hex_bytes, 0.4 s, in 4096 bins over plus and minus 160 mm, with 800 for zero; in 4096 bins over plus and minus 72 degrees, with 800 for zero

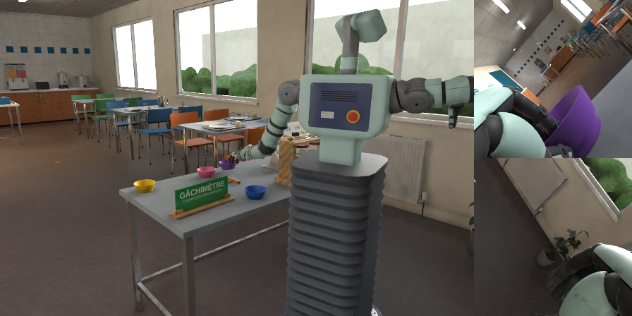R 936 249 1511, 0 100 0, 57 0 82, 26, tips 13 21 104, 18 59 105, 3 59 105. L -31 565 2039, -30 88 37, 56 48 -68, 2, tips 13 -31 104, 18 -45 105, 3 -45 106. Base. Camera 621, 0 25 97, 100 1 0

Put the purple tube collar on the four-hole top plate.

7FF7FB7FC800800800AD98008008008008008008008008008047AB7647FB800800FFF8107CB7D87F98287E980581C7E3800800800
